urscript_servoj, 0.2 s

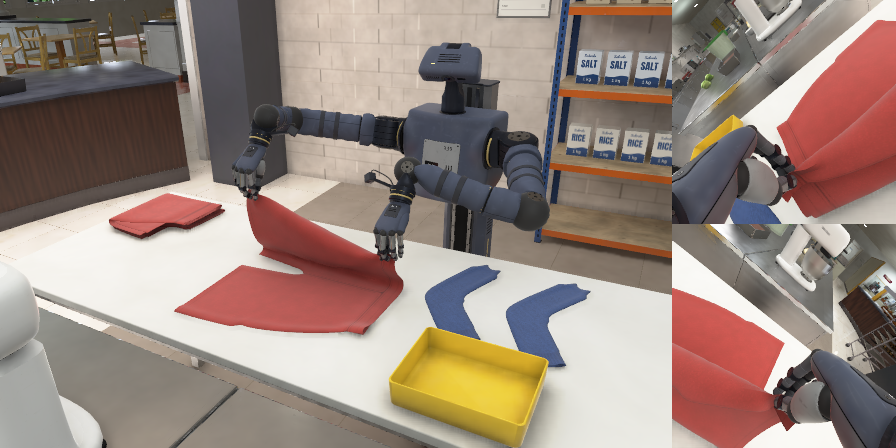R joints 105 60 -88 93 82 -72 27, 608 -322 217, 0 0 -100, 99 13 0, 0, tips 14 42 124, 22 54 126, 4 54 126, -13 47 121, -28 49 109. L joints 79 29 -72 109 48 -99 77, 555 80 117, 0 0 -100, -99 -13 0, 0, tips 16 -37 125, 22 -53 126, 7 -52 125, -12 -47 122, -27 -49 109. Torso joints 583. Base. Camera 1647 787 783, -72 -57 -41, -61 79 -4
servoj([1.8278, 1.0454, -1.5286, 1.6165, 1.4276, -1.2501, 0.4745]) # right
rq_move(255) # right
set_thumb([0.014, 0.042, 0.124]) # right
set_index([0.022, 0.054, 0.126]) # right
set_middle([0.004, 0.054, 0.126]) # right
set_ring([-0.013, 0.047, 0.121]) # right
set_little([-0.028, 0.049, 0.109]) # right
servoj([1.3819, 0.5104, -1.2561, 1.8950, 0.8297, -1.7245, 1.3402]) # left
rq_move(255) # left
set_thumb([0.016, -0.037, 0.125]) # left
set_index([0.022, -0.053, 0.126]) # left
set_middle([0.007, -0.052, 0.125]) # left
set_ring([-0.012, -0.047, 0.122]) # left
set_little([-0.027, -0.049, 0.109]) # left
set_torso([0.583])
set_base([0.000, 0.000, 0.0000])

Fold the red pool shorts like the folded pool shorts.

servoj([1.8297, 1.0479, -1.5276, 1.6204, 1.4281, -1.2526, 0.4758]) # right
set_thumb([0.022, 0.085, 0.097]) # right
set_index([0.019, 0.028, 0.112]) # right
set_middle([0.005, 0.041, 0.119]) # right
set_ring([-0.012, 0.047, 0.122]) # right
servoj([1.3828, 0.5113, -1.2551, 1.8992, 0.8310, -1.7274, 1.3419]) # left
set_thumb([0.022, -0.081, 0.099]) # left
set_index([0.018, -0.026, 0.112]) # left
set_middle([0.005, -0.040, 0.119]) # left
set_little([-0.028, -0.049, 0.109]) # left
set_base([0.049, 0.000, 0.0001])
